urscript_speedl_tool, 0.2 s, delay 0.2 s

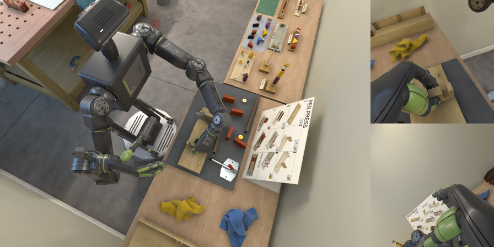R -122 607 169, 77 9 63, 63 -5 -77, 96, tips 15 -12 123, 21 106 124, 4 106 125, -13 107 122, -28 104 102. L 27 944 288, -36 92 16, 35 -3 94, 13, tips 14 -31 124, 23 -59 125, 7 -60 125, -10 -43 56, -22 -42 50. Base. Camera 1030, -2 92 40, 100 2 0

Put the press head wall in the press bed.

speedl(in_tool([0.001, -0.003, 0.000, 0.00, 0.00, 0.00]), a=5) # right
rq_move(0) # right
set_thumb([0.000, 0.000, 0.000]) # right
set_index([0.000, 0.000, 0.000]) # right
set_middle([0.000, 0.000, 0.000]) # right
set_ring([0.000, 0.000, 0.000]) # right
set_little([0.000, 0.000, 0.000]) # right
speedl(in_tool([-0.004, 0.004, 0.015, -0.01, 0.00, -0.01]), a=5) # left
rq_move(255) # left
set_thumb([0.000, 0.000, 0.000]) # left
set_index([0.000, 0.000, 0.000]) # left
set_middle([0.000, 0.000, 0.000]) # left
set_ring([0.000, 0.000, 0.000]) # left
set_little([0.000, 0.000, 0.000]) # left
set_base([0.000, 0.000, 0.00])
